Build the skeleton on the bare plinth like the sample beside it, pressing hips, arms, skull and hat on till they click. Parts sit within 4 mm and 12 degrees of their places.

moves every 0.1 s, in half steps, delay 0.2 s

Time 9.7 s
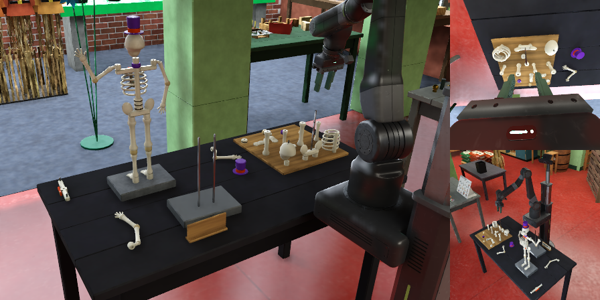C526 R586629645490599514418500443043e600522559

hold
hold
R500500500
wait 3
R500494497
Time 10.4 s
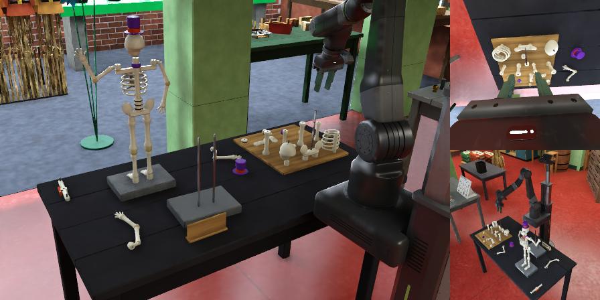C526 R586629645490599514418500443043e600522559

R500480497e500482497
R500464497e500464500
R501456499e500454500
R501460499e499456501
R500470500e499466501
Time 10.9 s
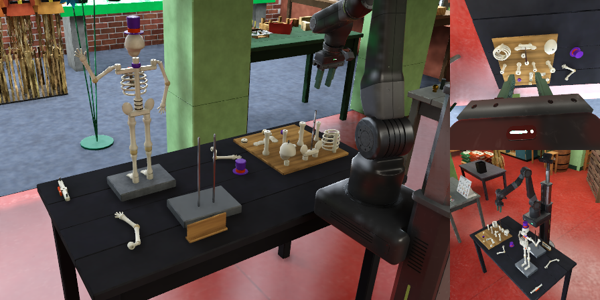C526 R586625645490599514418500443043e600519558

R499484499e499484501
hold
hold
hold
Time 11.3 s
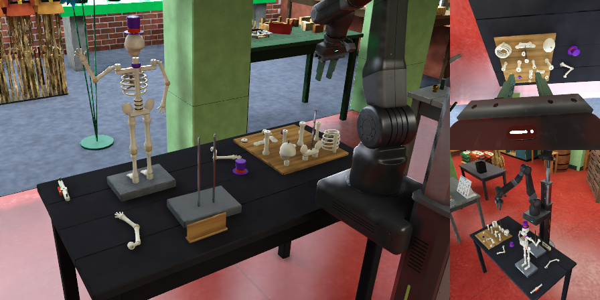C526 R586619645490599514418500443043e600512559

hold
B500499500
B501490499
R501500499 B502476498
B503461498
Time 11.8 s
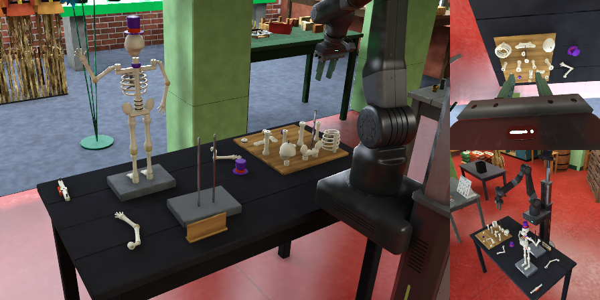C526 R586619645490599514418500443043e600512559

B503455497
B503459497
B502473498
hold
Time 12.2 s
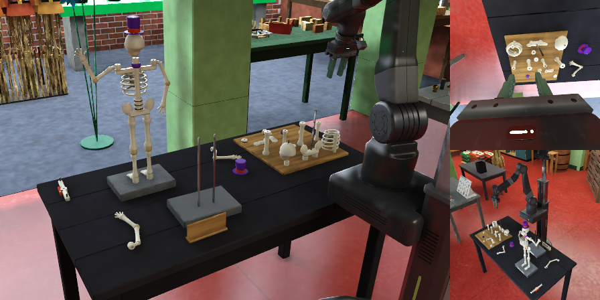C526 R600619656490599514417500444043e611512568

hold
hold
hold
hold
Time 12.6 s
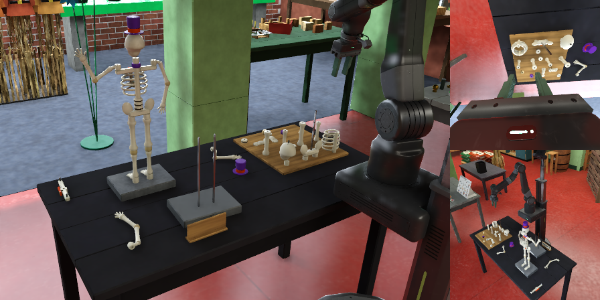C526 R603619659490599514417500444043e617512572

hold
hold
R483516503499488501500
R465534507496476504500
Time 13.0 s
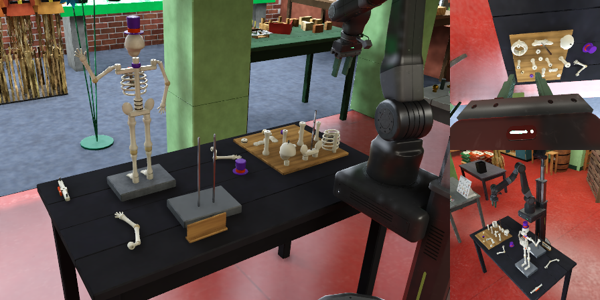C526 R604619659490599514417500444043e617512572

R453546512494468506500
R449550514494464508500
R448552512496464510500
R448552512496464510500
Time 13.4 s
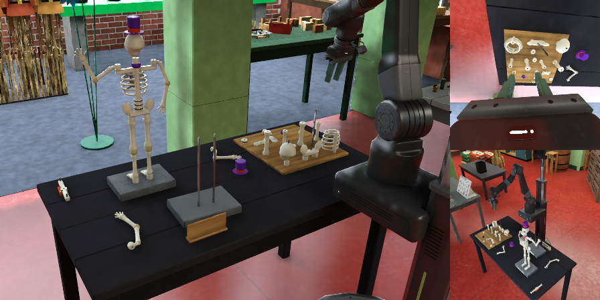C526 R598625661486599510426496433043e614514579

R449552511497464511500
R449552511497464511500
R448550512498464513500
R446550511498464513500
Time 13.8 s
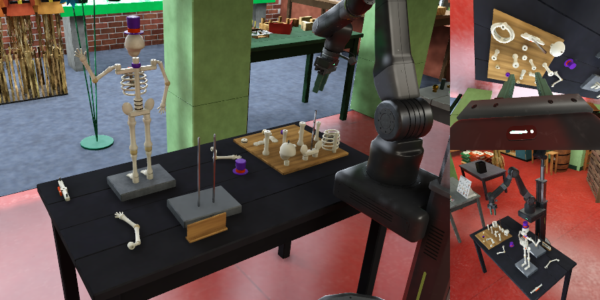C526 R585638664477597500451488414043e608520592

R448550509501464513500
R449550511503466514500
R449550514501466516500
R448550512501466516500
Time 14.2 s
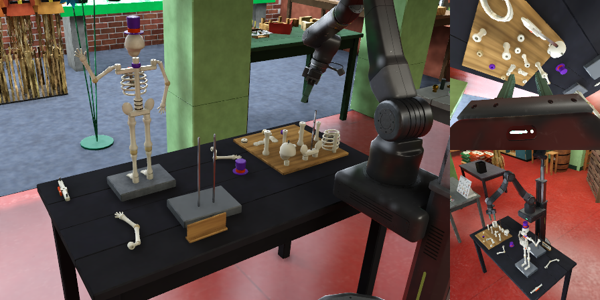C526 R573649667469595492477485404043e602527604

R448550512503466517500
R449550511503466517500
R450550512504466518500
R449550511504468518500
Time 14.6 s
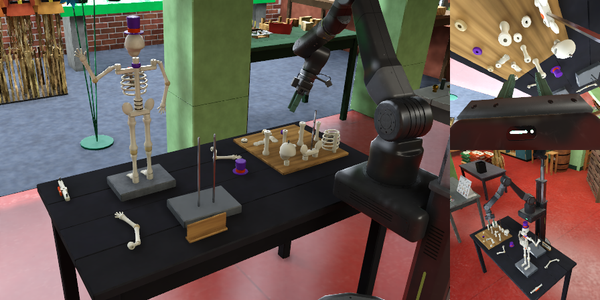C526 R563659669462591485500484401043e597537615

R449550511507468518500
R448550512507468518500
R450548512505470520500
R453544512505472520500
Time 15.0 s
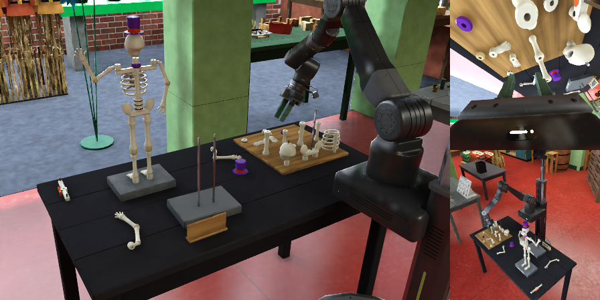C526 R551672673454586477530490405043e591549624

R463534508505478517500
R473524504506484511500
R486512503504492507500
hold
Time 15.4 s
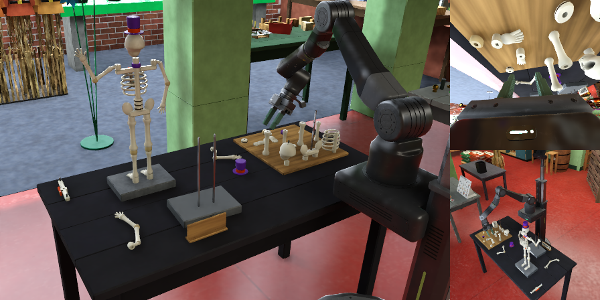C526 R542681675449581470548498412043e586562632

hold
hold
R501522499500498500500
R501546499499496499500
R500554497499496499500
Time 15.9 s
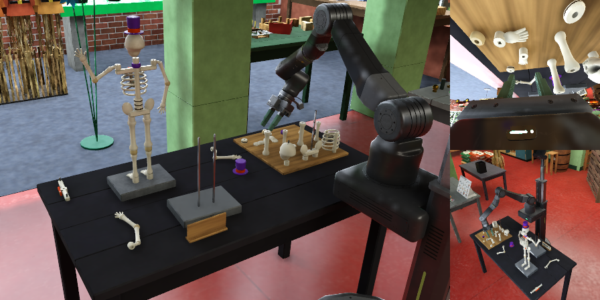C526 R541682676448580470550500413043e586564633

R500548497500496500500
R501542499
R501534499
R500518497
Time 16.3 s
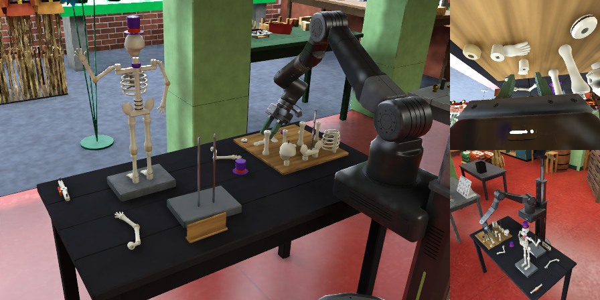C526 R541692676449580468553499415043e584572636

R500504497
hold
R501498499500500500460
R501498499500500500460
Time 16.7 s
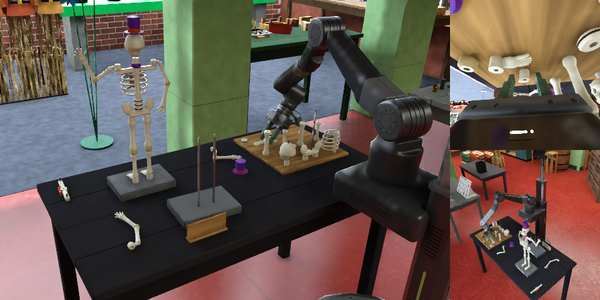C526 R541697676449580468553500415043e583576638

R500498497500500500460
R500500497500500500461
hold
hold
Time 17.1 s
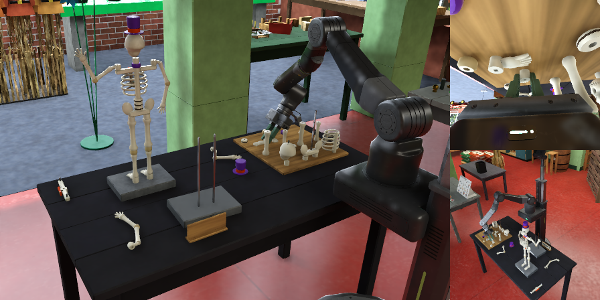C526 R541697676449580468553500415020e583576638

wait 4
R499472496501502499500
R497444491503504497500
R493422476509508492500
R491420459511514486500
R486414449513520482500
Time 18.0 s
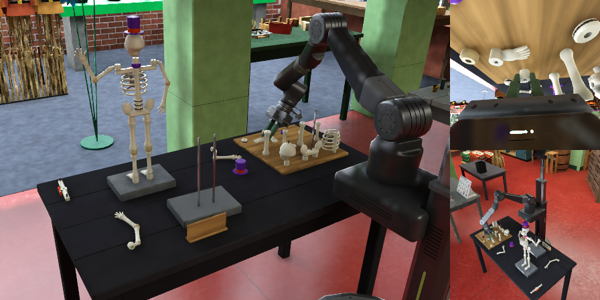C526 R540691675449581469551500414020e584570635

R488412448513522482500
R487410446516522482500
R487410446517522483500
R487410446517524486500
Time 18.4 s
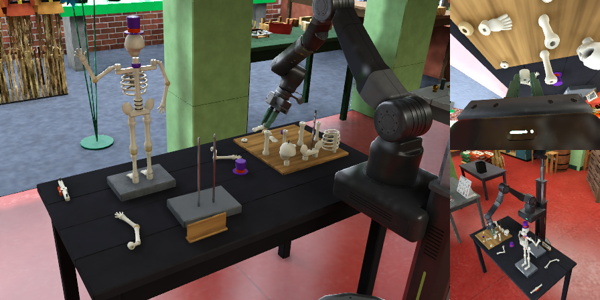C526 R538674665456588484540503408020e582548619

R487412446517524486500
R482416442516524487500
R477420436516526490500
R471432430514528492500
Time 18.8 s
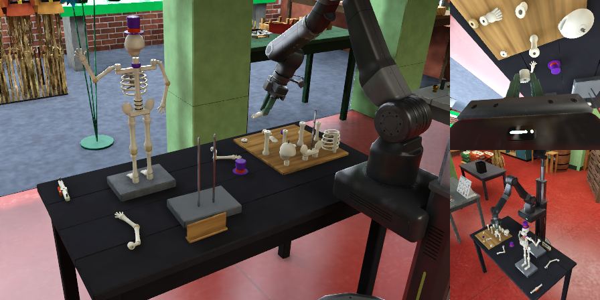C526 R535655654465594502524511404020e583530597

R467444423514530495500
R461462420511530497500
R457476419510530502500
R452492416506528506500
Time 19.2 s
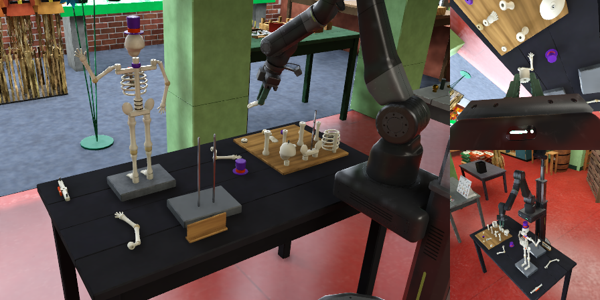C526 R529640639473594519505521402020e586520576

R447506412503528509500
R446514410501528510500
R446516410500528511500
R449512407500528514500
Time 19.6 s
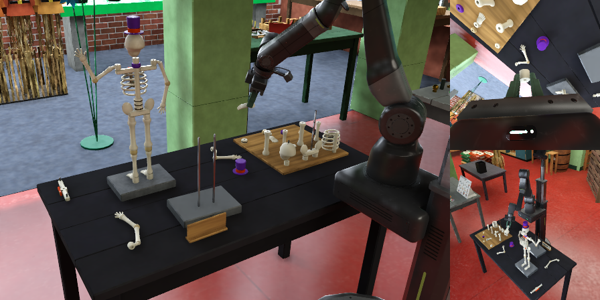C526 R518638621476592529484526405020e584518565

R452506405500528514500
R454496405500530517500
R457488405498530518500
R462480403498530521500
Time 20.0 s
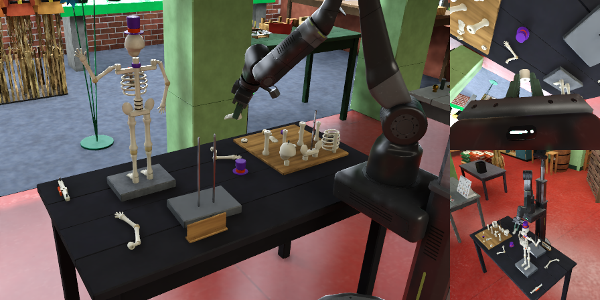C526 R507640601474590535463525410020e578520556

R464472403498530521500
R467464403497530523500
R470460406497530523500
R473460409498528524500
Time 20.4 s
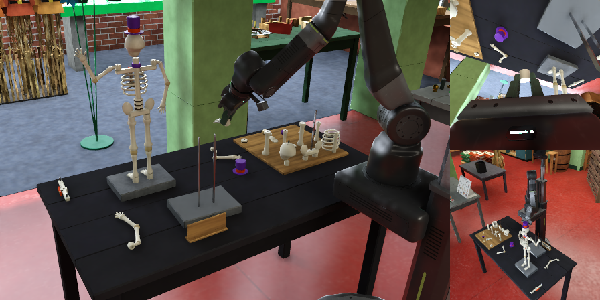C526 R498636580470586541441518421020e577520546

R474466416497526523500
R481484435496520518500
R488502456497514511500
R495506480498506507500
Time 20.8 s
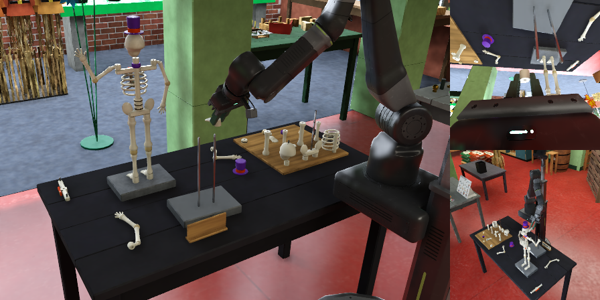C526 R491628561465581547424505435020e579519537

R499502496
hold
hold
hold
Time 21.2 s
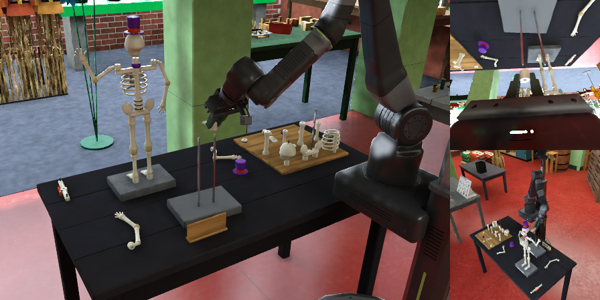C526 R489629555464580548420500440020e577520534

hold
R503500503
hold
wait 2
R506506500
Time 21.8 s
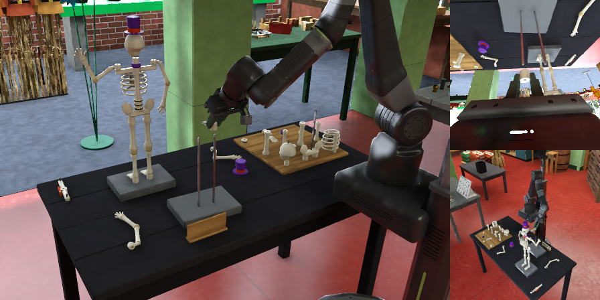C526 R490629555464580548420500440020e577520534

R510514499500498500500
R507516499
R504516499
R503516500
R503516500
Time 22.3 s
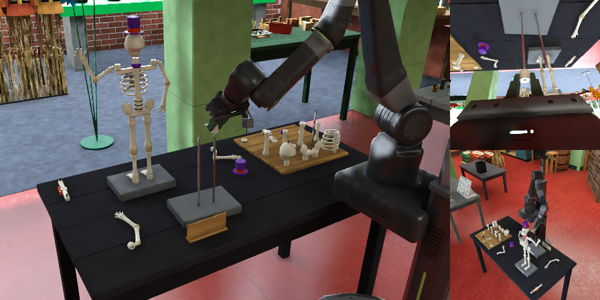C526 R490631555463580547421500439020e576521534

hold
hold
hold
R501528501
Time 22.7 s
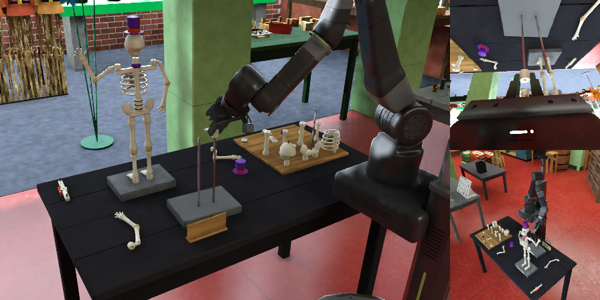C526 R491635554463580547421500439020e574522534

R501560501
R503578503
R503580503
R503582503500500500500
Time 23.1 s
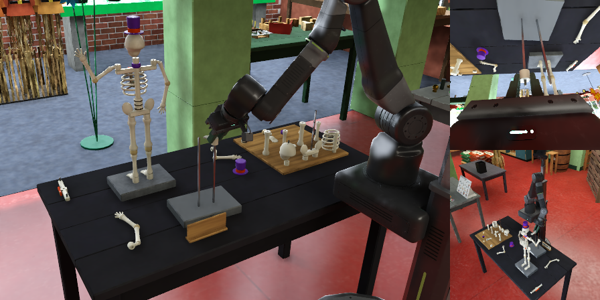C526 R491643554463580548421500439020e570524533

R501584501
R503584503
R503582503
R503582503
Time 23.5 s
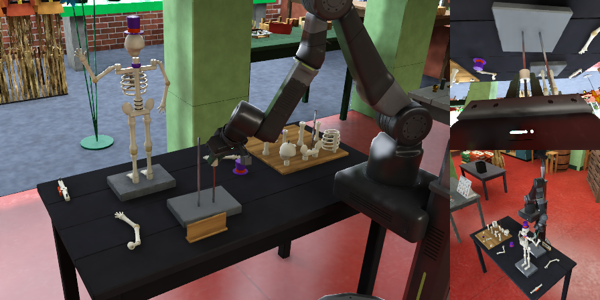C526 R491661555464580548421500439020e557533532

R501584501
R503582503500500500500
R503578503
R503566500
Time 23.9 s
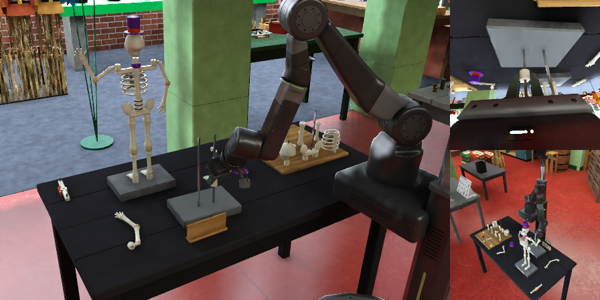C526 R491679555463580548421500439020e545545533

R503550500
R503526500
R503508503
hold
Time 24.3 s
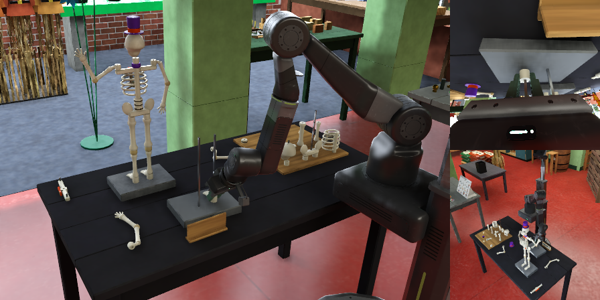C526 R491692555463580548421500439020e536557534

hold
R503498500500500500516
hold
hold
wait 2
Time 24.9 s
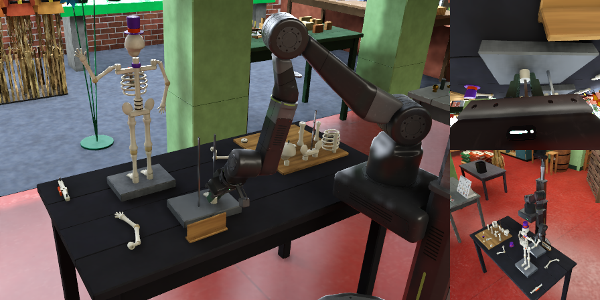C526 R491692555463580547421500439020e535558534

R501498501
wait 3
R513472485
R527446471
R539426468503494497500
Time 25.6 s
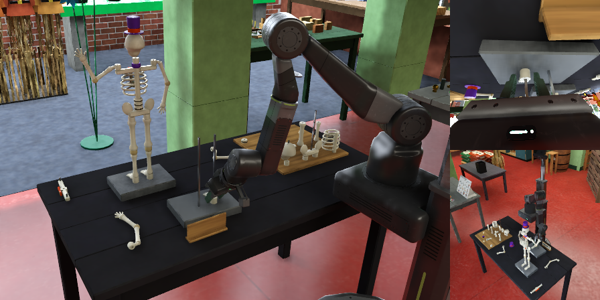C526 R491692555463580547421500439036e535558534

R546420475503488494500
R553414479504484493500
R557410484506482492500
R558408485507480490500
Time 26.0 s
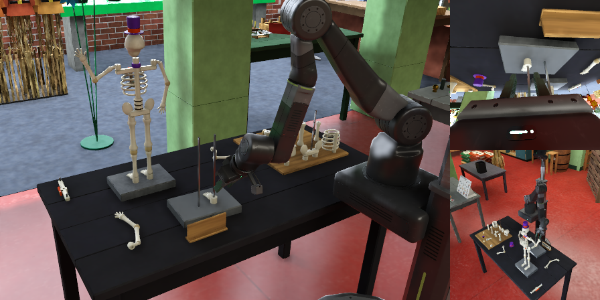C526 R498678549463580547424502435036e546545529

R557408487506480489500
R558410494504480490500
R561412505504480490500
R562420526503480486500
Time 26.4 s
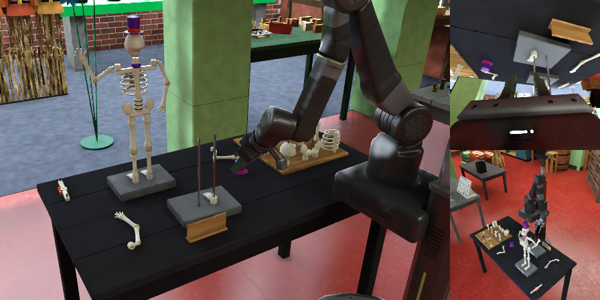C526 R511656545461581544436511424036e566528528

R562434549503482483500
R554456573500484483500
R546476590497488483503
R534496601497492483500
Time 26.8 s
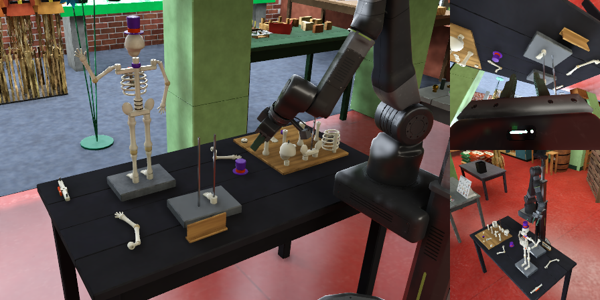C526 R524641552463584540449518416036e590515535

R527510605496494484500
R523518606496496484500
R523520606496498484500
R521520605496498484500
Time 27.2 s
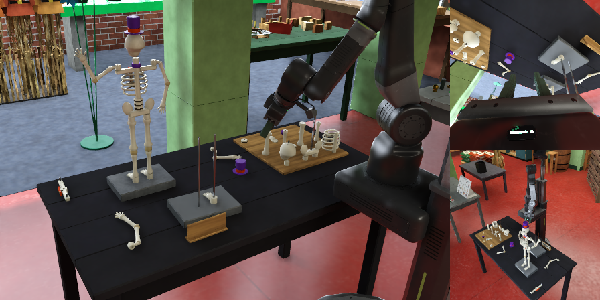C526 R531640573471589535457520412039e597512545

R520520606496498487500
R521522608496498487500
R521522608495498486503
R520520606496498484500
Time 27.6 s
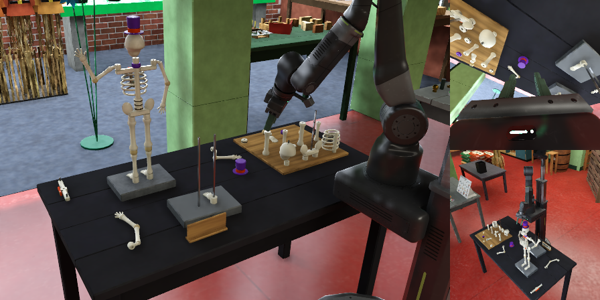C526 R536645595480593531460521411039e593514553

R521520605496496484500
R524520605495496486500
R526520606494498489500
R531522604497500491500
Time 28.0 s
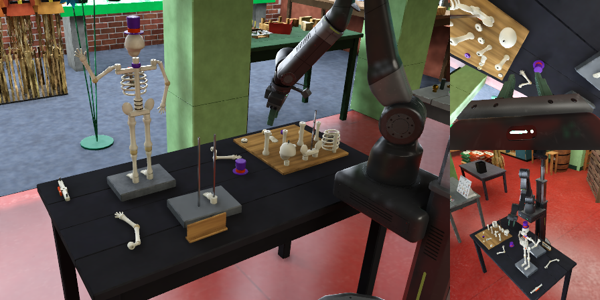C526 R540649615488596527464521409042e586517565

R537522601499502496500
R545520598
R553520594501504504500
R560520587501506510500
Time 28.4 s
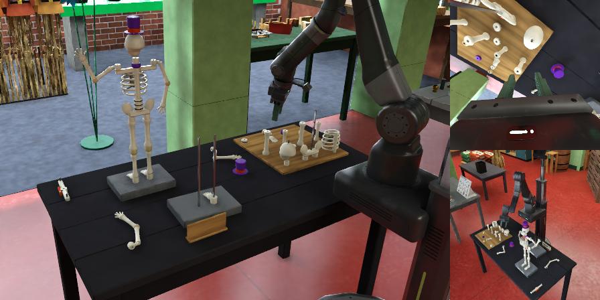C526 R547654640493597523466519408042e582523579

R564520583503508514500
R571520579504510518500
R575518572505510523500
R578516566508510526500
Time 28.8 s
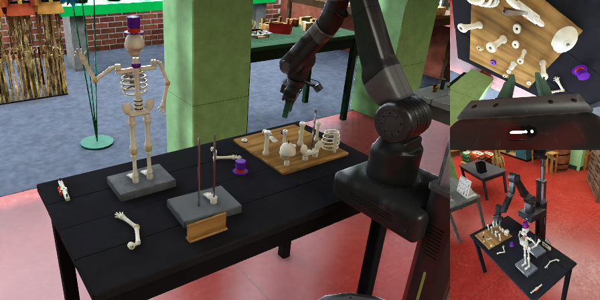C526 R560658659486596524460517410042e586527593

R578516563507512527500
R578516563505512528500
R578516563505510528500
R577514559504510527500
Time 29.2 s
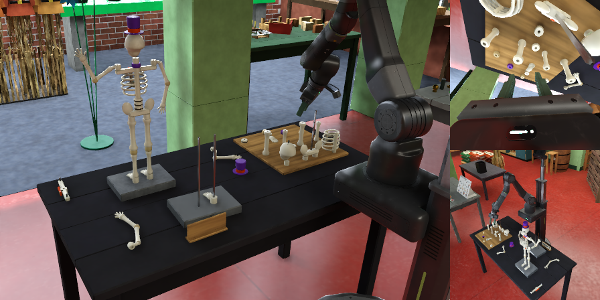C526 R576662673470591530450512414042e597529605

R573514555503508525500
R559510546503506523500
R542506534503506517500
R521502516
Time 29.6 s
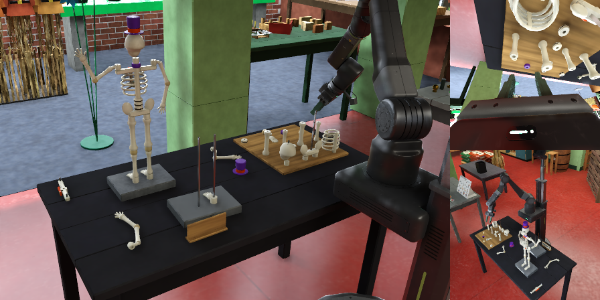C526 R592666686456583535442503418042e613535617

R506500500500500503500
hold
hold
hold
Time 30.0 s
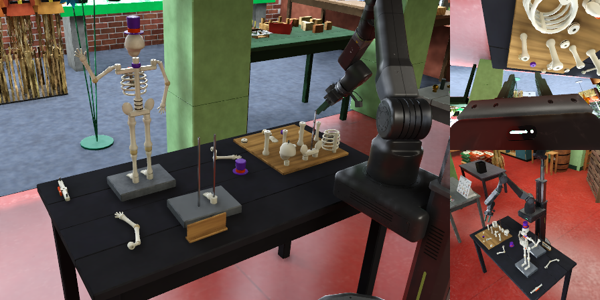C526 R597667689451580536441500419042e619538621

hold
hold
R497498494
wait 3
R497522497
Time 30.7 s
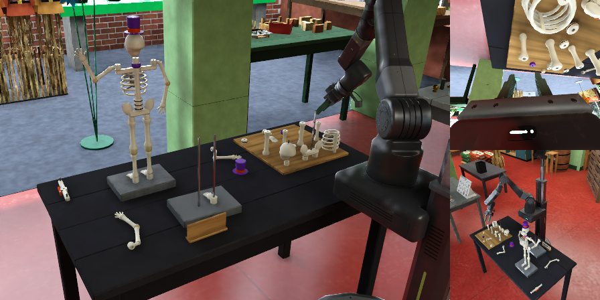C526 R596667689451580536441500419042e619538621

R496546499
R496554499
R499550499
R500542497
R500534497
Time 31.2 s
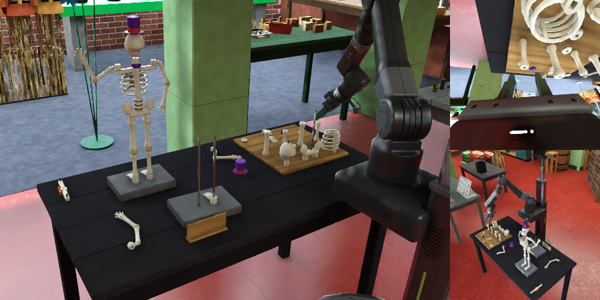C526 R596674689452580536441500419042e619543626

R500518497
R500506497
hold
R499498499500500500460
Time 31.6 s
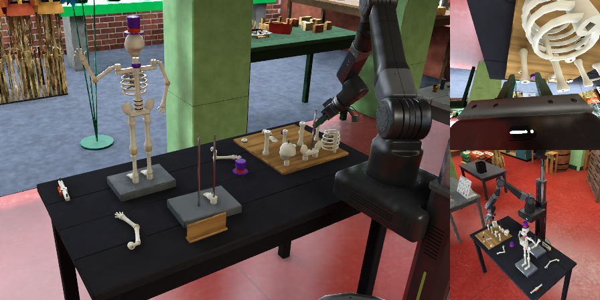C526 R596682689452580536441500419042e620548631

R499498499500500500460
R500498497500500500460
hold
R500498497500500500464
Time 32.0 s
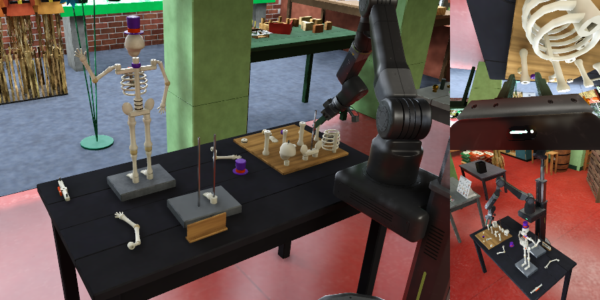C526 R596682689451580536441500419042e620549631

hold
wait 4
R499470499
R499442496
R490430484500496497500
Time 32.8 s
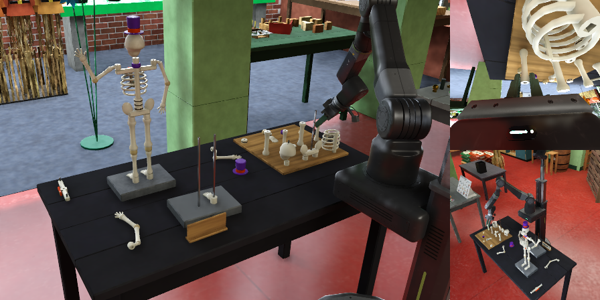C526 R596682689452580536441500419018e620549631

R481432471500492494500
R465432453500484492500
R454432436500478489500
R447430429499474487500
